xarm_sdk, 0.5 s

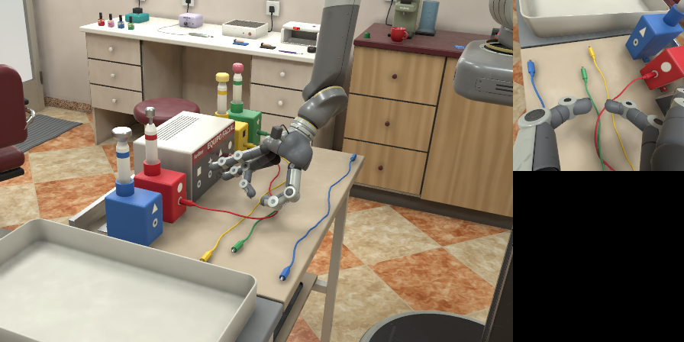R 507 376 75, 30 61 -73, 94 -31 13, 19, tips 0 -23 157, 30 125 157, 0 20 160, -30 124 157. Camera 77 1376 651, 36 -83 -42, -91 -42 5
arm.set_servo_cartesian([507.0, 375.8, 75.5, 170.3, -41.8, 78.0])
arm.set_gripper_position(108)
arm.move_thumb(0.0, -22.6, 157.4)
arm.move_index(30.3, 124.6, 157.1)
arm.move_middle(0.0, 20.1, 160.1)
arm.move_ring(-30.3, 124.2, 156.9)

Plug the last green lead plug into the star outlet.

arm.set_servo_cartesian([497.9, 437.6, 48.7, 170.5, -39.7, 84.4])
arm.set_gripper_position(109)
arm.move_thumb(0.0, -23.0, 157.4)
arm.move_index(30.3, 124.7, 157.3)
arm.move_middle(0.0, 19.8, 160.3)
arm.move_ring(-30.3, 124.3, 156.8)
